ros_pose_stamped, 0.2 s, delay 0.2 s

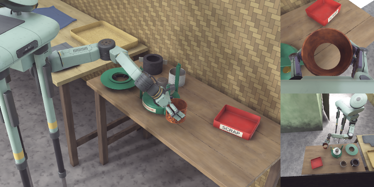R 385 -715 876, 37 -62 -69, -86 -51 -1, 100. Base. Camera -887 -1108 1901, 74 35 -58, 44 -90 2
pose: {position: {x: 0.3855, y: -0.7145, z: 0.8761}, orientation: {x: 0.798, y: -0.458, z: 0.343, w: 0.190}}
gripper: {position: 0.1002}
base: {forward: 0.0000, left: 0.0000, turn_left: 0.000}

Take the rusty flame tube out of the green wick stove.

pose: {position: {x: 0.3841, y: -0.7155, z: 0.7999}, orientation: {x: 0.798, y: -0.458, z: 0.342, w: 0.191}}
gripper: {position: 0.0945}
base: {forward: 0.0000, left: 0.0002, turn_left: 0.000}
